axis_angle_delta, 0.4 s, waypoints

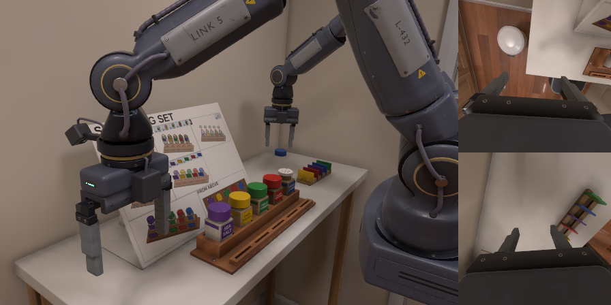R 529 -252 113, 0 0 -100, -87 -48 0, 66. L 398 515 158, 0 0 -100, 0 -100 0, 110. Base. Camera 59 808 427, 51 -81 -29, -84 -54 3

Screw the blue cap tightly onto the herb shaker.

right position: 3.7 -9.2 -1.2; rotation: 0.01 -0.01 1.00 31.6
left position: 0.0 0.0 0.0
base: 0.0 0.0 0.0
